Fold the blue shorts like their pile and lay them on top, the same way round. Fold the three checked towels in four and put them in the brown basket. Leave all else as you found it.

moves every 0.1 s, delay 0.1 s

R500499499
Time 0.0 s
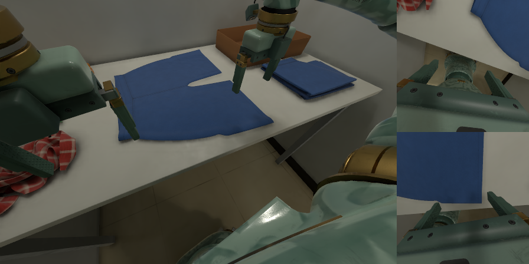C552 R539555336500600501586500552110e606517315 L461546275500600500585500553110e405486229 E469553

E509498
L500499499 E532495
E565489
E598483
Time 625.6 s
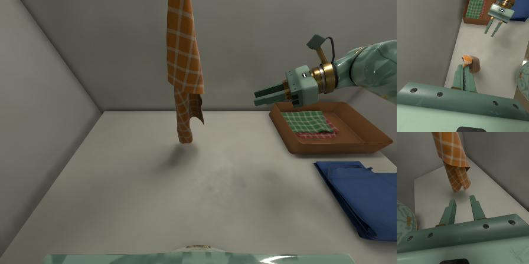C548 R543557335419553525529500596033e631546267 L484492345543585531508531405003e427501296 E500549

B476475501
B472471501
B469468500
B468466500
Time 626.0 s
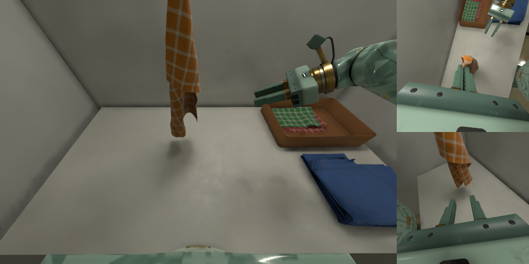C548 R543557335419553525529500596033e629546268 L484492345543585531508531405003e426501298 E500549

B467466501
B468467501
B471470501
B474473501
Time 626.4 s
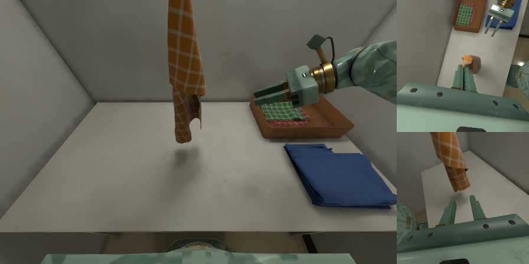C548 R543557335419553525529500596033e629546268 L484492345543585532508531405003e426501298 E500549

B479478500
B484483500
B489489500
hold
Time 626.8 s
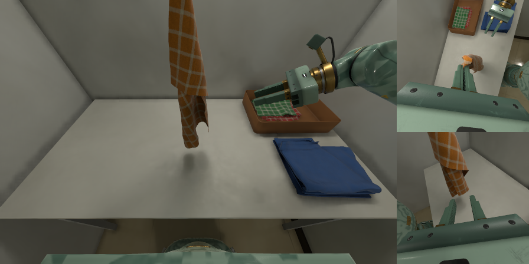C548 R543557335419553525529500596033e630546267 L484492345543585532508531405003e426501297 E500549

hold
hold
hold
hold
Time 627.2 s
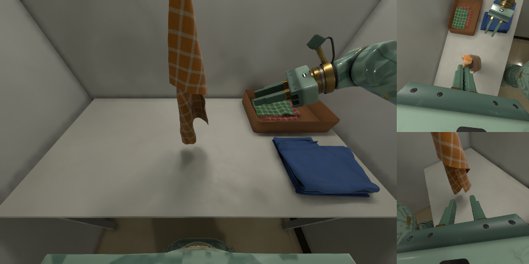C548 R543557335419553525529500596033e631546266 L484492345543585531508531405003e428501296 E500549

hold
hold
hold
hold
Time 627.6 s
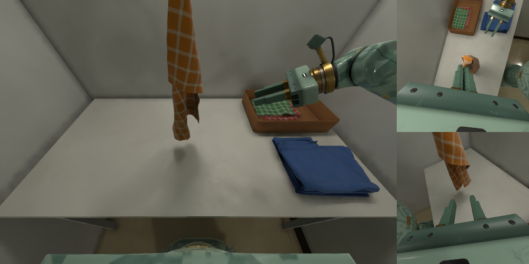C548 R543557335419553525529500596033e631546267 L484492345543585532508531405003e427501296 E500549

hold
hold
L500500500499496498500
L500500501497492497500
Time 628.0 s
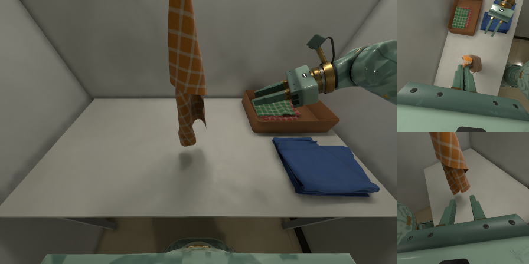C548 R543557335419553525529500596033e631546267 L484492345543585532509531405003e427501296 E500549

L500500501496491497500
L501499500496491496500
L501500500496491496500
L500500501496490496500
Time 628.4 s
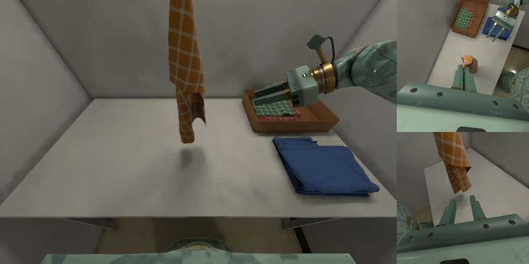C548 R543557335419553525529500596033e631546267 L484492345543584533523525406003e427501296 E500549

L501500501496490496500
L501500501496490496500
L501500500496490496500
L501500500496490496500
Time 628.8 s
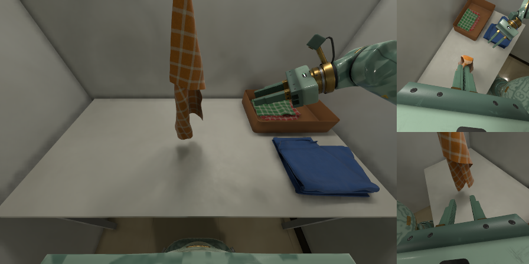C548 R543557335419553525529500596033e631546267 L484492346543584534538517409003e426501295 E500549

L501500501496490496500
L501500501496489496500
L501500501495488495500
L501500501495488495500
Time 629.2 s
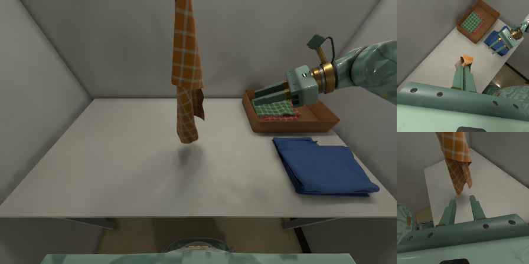C548 R543557335419553525529500596033e631546267 L485493347543583536553509416003e425500295 E500549

L500501501495488495500
L501501501495488495500
L501500501495487494500
L501500501495487494500
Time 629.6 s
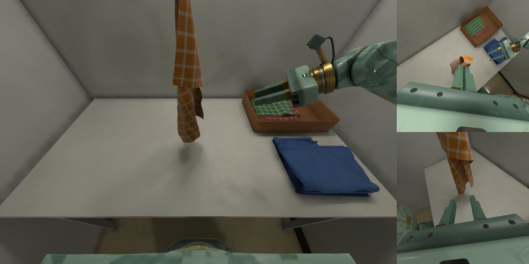C548 R543557335419553525529500596033e631546267 L485493348542582537568498427003e424500294 E500549

L501500501495487494500
L501501502495486494500
L501501502495485494500
L501501502494485493500
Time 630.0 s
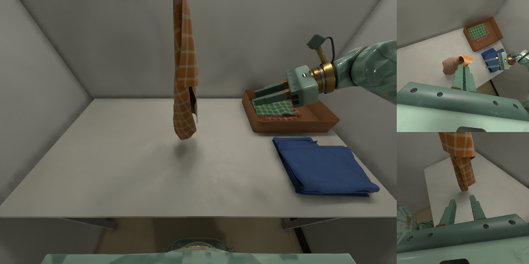C548 R543557335419553525529500596033e631546267 L486494349542581540581487443003e423499294 E500549

L501500501494486493500
L501500501494486493500
L502500501494485493500
L502501502494484492500
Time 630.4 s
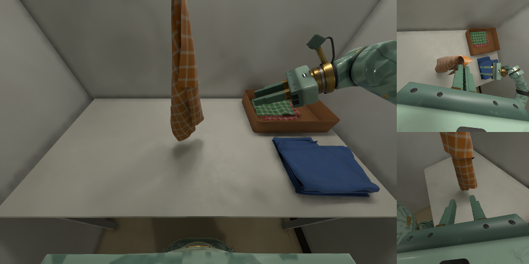C548 R543557335419553525529500596033e631546267 L486494350541581542589473463003e422498293 E500549

L502501502494484492500
L501501502494484492500
L501500502493484492500e501500500
L501500501493485492500
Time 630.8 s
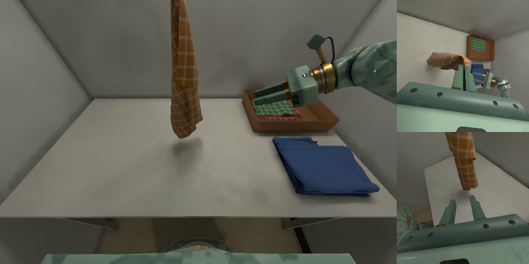C548 R543557335419553525529500596033e631546267 L487495351540580545591460488003e421497292 E500549

L501501502493485492500
L501501502494485492500
L501500501496491495500
L500499499499497498500
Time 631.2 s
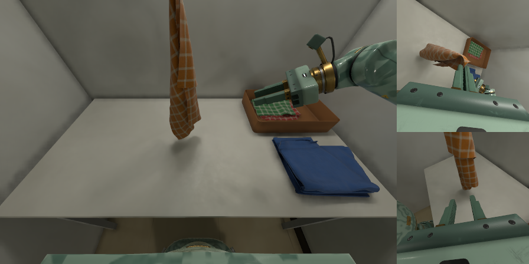C548 R543557335419553525529500596033e631546267 L488495352540579546586450512003e421497292 E500549

hold
hold
hold
L501500501497493497500
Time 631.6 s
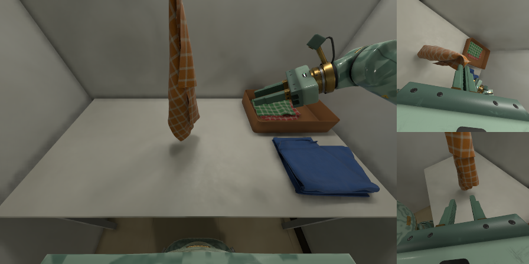C548 R543557335419553525529500596033e631546267 L488495352540579546585449513003e421497292 E500549

L501501502494487493500
L502501501493485492500
L501501501492485492500
L501500502492485492500
